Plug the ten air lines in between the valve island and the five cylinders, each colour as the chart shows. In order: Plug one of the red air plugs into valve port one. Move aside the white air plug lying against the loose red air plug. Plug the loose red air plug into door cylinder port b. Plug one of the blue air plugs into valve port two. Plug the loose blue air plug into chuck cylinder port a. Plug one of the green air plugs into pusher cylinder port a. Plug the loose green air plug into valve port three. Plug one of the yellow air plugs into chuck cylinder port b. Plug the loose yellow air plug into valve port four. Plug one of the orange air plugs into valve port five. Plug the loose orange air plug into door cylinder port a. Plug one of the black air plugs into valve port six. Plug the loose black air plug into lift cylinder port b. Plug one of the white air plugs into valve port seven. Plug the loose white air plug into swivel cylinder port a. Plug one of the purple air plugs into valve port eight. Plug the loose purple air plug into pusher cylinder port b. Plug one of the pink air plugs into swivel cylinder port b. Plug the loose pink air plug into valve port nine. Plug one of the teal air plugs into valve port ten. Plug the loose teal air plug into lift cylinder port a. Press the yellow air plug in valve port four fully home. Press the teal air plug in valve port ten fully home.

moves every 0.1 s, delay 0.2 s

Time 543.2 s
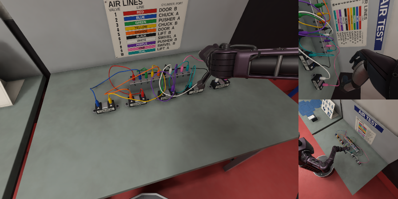C550 R563583358554573542460478589027t513512590i513566591m506537562r492534555l482533550e602537276 E500550

R527499492501501504500
R513499496
hold
hold
hold
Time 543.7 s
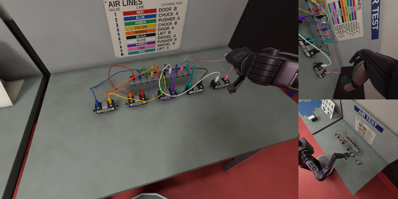C550 R578583354549576543463474589027t513512590i513566591m506537562r492534555l482533550e609542265 E500550

hold
R499500499
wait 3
R498499499
R497499499 B501499500
R496499499 B501498500
R496500499 B501497500
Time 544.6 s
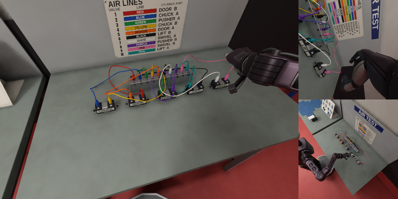C550 R578583354549576542464474589027t513512590i513566591m506537562r492534555l482533550e609542265 E500550

R496500498 B501496500
R495499497 B502495500
R494499498 B502495500
R493500498 B502495500
R492500497 B502494500
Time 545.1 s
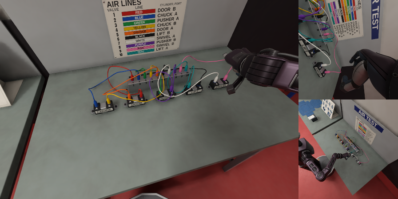C550 R576583353549576542464474589027t513512590i513566591m506537562r492534555l482533550e609542265 E500550

R492499496 B503493500
R492499496 B503493500
R491500497 B503492500
R489500496 B504492500
R489499495 B504491500
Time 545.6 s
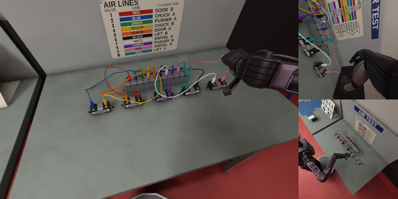C550 R573583352549576542463474589027t513512590i513566591m506537562r492534555l482533550e608542267 E500550

R489500496 B504490500
R489500495 B504490500
R489500495 B504490500
R487499494 B505489500
R486499494 B505488500
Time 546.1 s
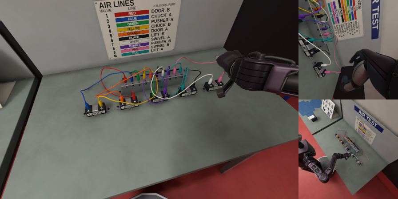C550 R568583350549576542464474589027t513512590i513566591m506537562r492534555l482533550e607541269 E500550

R486500495 B505487500
R486500495e495494507 B505487500
R485499493 B506487500
R484499493 B506487500
R483500493 B506486501
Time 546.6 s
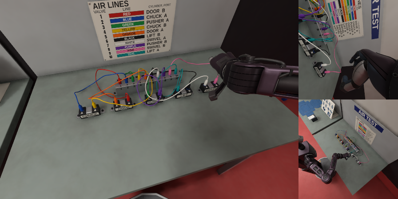C550 R561583347549576543464474589027t513512590i513566591m506537562r492534555l482533550e604539273 E500550

R484500494 B506485500
R484500493 B506485500
R484500493 B506485500
R483499493 B506485500
R482499493 B506484500
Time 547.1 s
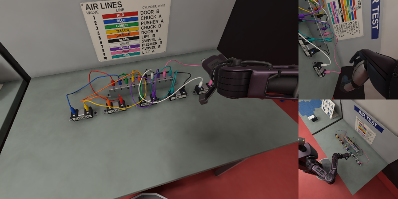C550 R554583344549576542464474589027t513512590i513566591m506537562r492534555l482533550e601537277 E500550

R481500493e487484512 B507484500
R481500492e481472512 B507484500
R482499492e476464510 B507484500
R481499492e474466510 B506484500
R483499492e473469509 B507484500
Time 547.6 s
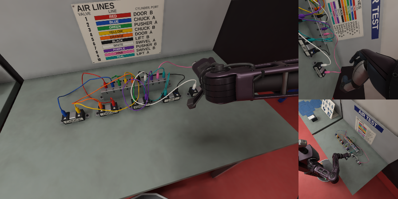C550 R545583340549576543463473589027t513512590i513566591m506537562r492534555l482533550e593528283 E500550

R482499492e472474509 B507483500
R482500492e471475507 B507483500
R482500493e470477507 B507483500
R481499492e470478506 B507483500
R482499492e470481505 B507484501
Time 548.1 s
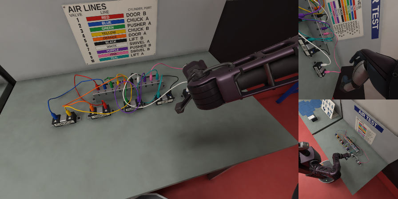C550 R537583337549576543463473589027t513512590i513566591m506537562r492534555l482533550e578515288 E500550

R482500492e471483504 B507484501
R481499492e471485503 B507483500
R482500492e471487503 B506483500
R482499492e472488502 B506483500
R482499492e472489501 B507484500
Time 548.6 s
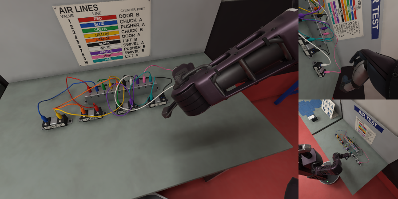C550 R529583333549576543463474589027t513512590i513566591m506537562r492534555l482533550e566508289 E500550

R482500492e474491501 B507484500
R482500493e475492500 B507484500
R483500493e476493499 B506484500
R483499493e477494499 B506485500
R483499492e478495499 B506485500
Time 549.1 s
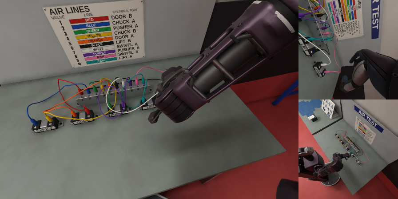C550 R520583330549576543463474589027t513512590i513566591m506537562r492534555l482533550e551503290 E500550

R483499493e479496498 B506485500
R483500493e479497498 B506485500
R484500493e480497498 B506486500
R485500493e482497498 B506487500
R485500494e483498497 B506487500
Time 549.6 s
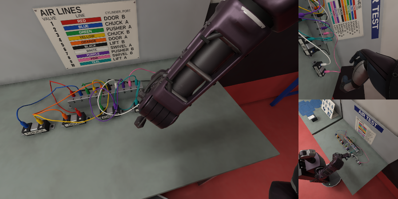C550 R513583326549576543463474589027t513512590i513566591m506537562r492534555l482533550e540501289 E500550

R485499494e484498497 B505487500
R486499494e485498497 B505487500
R487500494e486499497 B505488500
R488500495e486499497 B505489500
R488500495e488499497 B504489500
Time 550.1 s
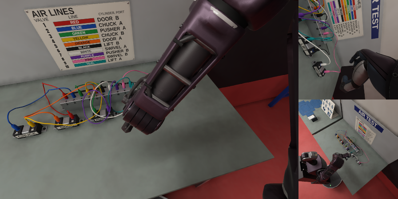C550 R506583324549576543463474589027t513512590i513566591m506537562r492534555l482533550e532500288 E500550

R488499495e488499497 B504489500
R489500495 B504490500
R489500495 B504491500
R490500496 B504492500
R491500496 B504492500
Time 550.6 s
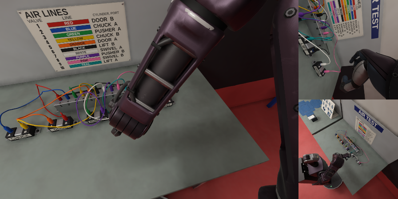C550 R501583322549576543463474589027t513512590i513566591m506537562r492534555l482533550e527499287 E500550

R491500496e491499496 B503492500
R492500496e490499495 B502493500
R493499496 B502494500
R493499497 B503495500
R494500498 B502495500
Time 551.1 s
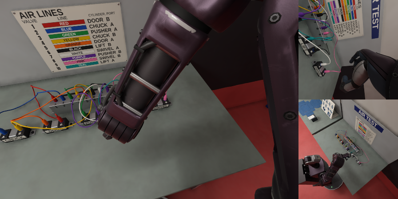C550 R497583320549576543463474589027t513512590i513566591m506537562r492534555l482533550e522499286 E500550

R495501499 B502496500
R496500498 B501496501
R496499497 B501497500
B501498500
R498500499 B501499500
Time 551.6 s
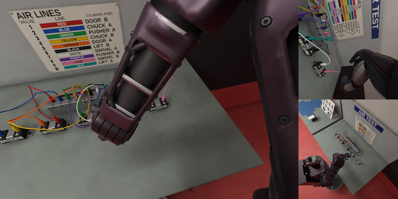C550 R495583319549576543463474589027t513512590i513566591m506537562r492534555l482533550e521500285 E500550

R498500500
hold
hold
hold
R498500502501495499500t501504500i501495500
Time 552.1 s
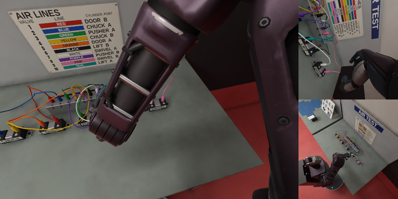C550 R494583319549576543463474589027t513512590i513566591m506537562r492534555l482533550e521500285 E500550

R496501505502490498500
R494502508503485497500i501495500e510505509
R494502510503482496500t500503500i500496500e516508513
R494502511503481496500e521511516
R493502511504480496500t500501500e525513518
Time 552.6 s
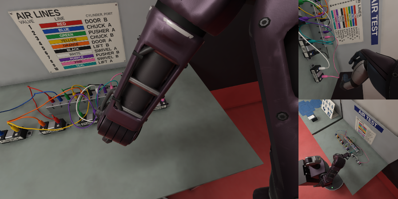C550 R492583322543573553447473580020t514516590i514560592m506537562r492534555l482533550e524501288 E500550

R493502510504480497500t500503499i501494498l500500499e527513517
R493502511504480496500t500502500i500499500l501500500e526510513
R493501511504480496500t501504499i501496499e525509510
R493502511504480496500t501501501i500503501e530512511
R493502511503480497500e537518513
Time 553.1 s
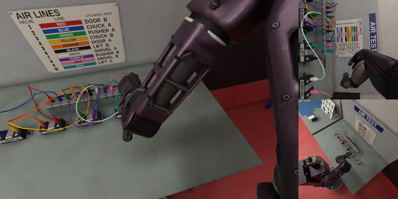C550 R488584328527566570422473556014t514520590i514556591m506537562r492534555l482533550e536507295 E500550

R494502512503480497500t500499501i499503501e542523513
R494501512504480496500e543525511
R494502512504479496500e542527508
R493502512504479496500e540527505
R493501512504479497500e537527503
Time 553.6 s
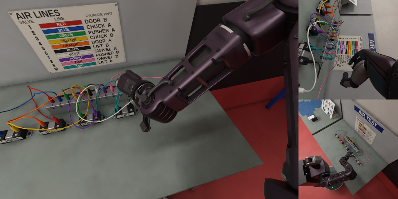C550 R485585335506561579406477525015t514520591i514559592m506537562r492534555l483533550e554517300 E500550

R493501512504480497500e529521501
R493501513503480497500e521515499
R492501513503480496500
R492501512503480496500
R493501512504480496500
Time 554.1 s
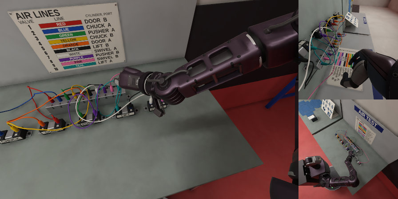C550 R481585341482556581402482490015t514520591i514559592m506537562r492534555l483533550e567526301 E500550

R493501512504480496500
R493501513503480496500
R492502513503479496500
R492502513503479497500
R492503513504480496500
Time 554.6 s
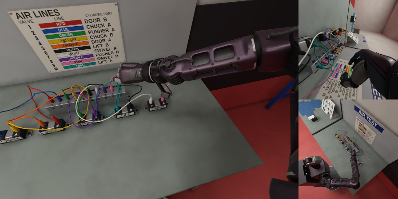C550 R477586347461554575409490460015t514520591i514559592m506537562r492534555l483533550e571534302 E500550

R493504514504480496500
R491505514504480496500
R490508514503480497500
R488511515503481496500
R486520515503485497500
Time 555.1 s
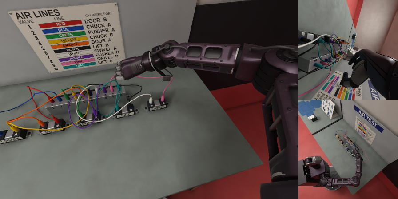C550 R473588355439553559430499428015t514520591i514559592m506537562r492534555l483533550e566552307 E500550

R484526513502490498500
R487525509
R491518506
R496509502
R498503500
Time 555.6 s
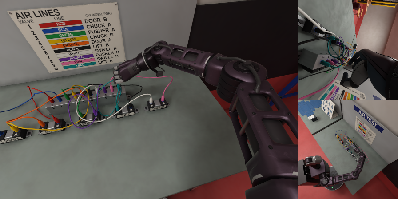C550 R467599360432553550442503418015t514520591i514559592m506537562r492534555l483533550e552561310 E500550

hold
hold
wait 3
R498503500t500501500i500499500
R497508501
R495514502
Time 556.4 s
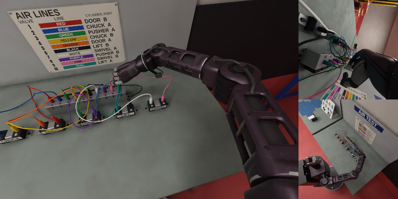C550 R466600361432553551442503419015t514520591i514559592m506537562r492534555l483533550e551562310 E500550

R494516502
R493517503
R494518503
R494518503
R494517502
